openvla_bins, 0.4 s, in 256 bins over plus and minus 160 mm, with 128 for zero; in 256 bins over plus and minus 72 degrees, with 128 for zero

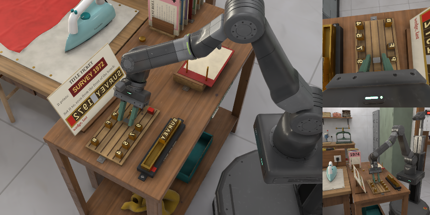R -119 41 1323, -26 88 40, -87 -40 31, 32. Base. Camera 1124, -1 -60 -80

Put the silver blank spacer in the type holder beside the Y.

128 129 129 128 128 128 33 128 128 128
